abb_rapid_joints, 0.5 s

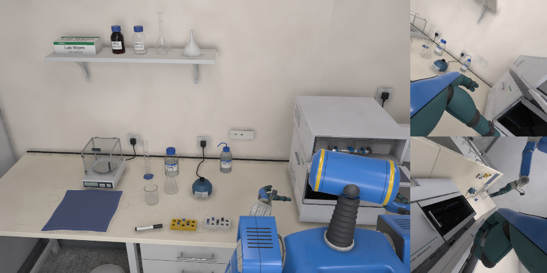R joints -19 35 39 130 100 -51 -140, 464 -399 1248, 99 -11 8, 13 98 -17, 0, tips 18 39 106, 19 51 107, 7 44 69. L joints 12 15 -20 131 8 -62 99, 551 28 1190, 45 -85 -27, -86 -50 12, 96, tips 15 12 123, 21 -106 124, 4 -106 125. Torso joints 760. Base. Camera -633 392 2131, 88 -3 -48, -4 -100 0
T_ROB_R: MoveAbsJ [-18.5,34.6,38.6,129.9,100.1,-51.1,-139.7], vmax, fine, tool0;
T_ROB_R: g_MoveTo 0.0;
T_ROB_R: Set_thumb [17.9,38.9,105.7];
T_ROB_R: Set_index [19.3,50.7,107.4];
T_ROB_R: Set_middle [6.7,43.5,68.5];
T_ROB_L: MoveAbsJ [11.7,15.0,-19.9,130.7,8.4,-61.9,98.9], vmax, fine, tool0;
T_ROB_L: g_MoveTo 96.0;
T_ROB_L: Set_thumb [15.2,11.9,123.1];
T_ROB_L: Set_index [21.2,-105.6,124.3];
T_ROB_L: Set_middle [4.1,-106.1,125.3];
Set_torso [760.4];
Set_base [0.0,0.0,0.0];

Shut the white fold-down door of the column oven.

T_ROB_R: MoveAbsJ [-8.4,37.6,33.5,122.1,96.9,-49.3,-140.7], vmax, fine, tool0;
T_ROB_R: Set_thumb [18.2,40.3,104.9];
T_ROB_R: Set_index [19.3,49.4,106.6];
T_ROB_R: Set_middle [6.6,43.5,69.0];
T_ROB_L: MoveAbsJ [11.5,15.0,-20.0,131.0,8.2,-61.9,98.9], vmax, fine, tool0;
Set_base [-0.1,0.2,0.0];
